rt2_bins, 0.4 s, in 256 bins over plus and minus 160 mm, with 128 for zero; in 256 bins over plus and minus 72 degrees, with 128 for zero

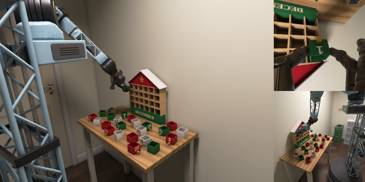R 720 158 258, 69 13 -71, -3 99 16, 46, tips 0 -36 176, 30 100 174, 0 33 177, -30 95 176. Camera -294 -697 562, 78 57 -25, 57 -82 -7

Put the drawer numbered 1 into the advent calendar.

0 131 128 128 128 128 128 203 128 128 128 128 128 128 128 128 128 128 128 128
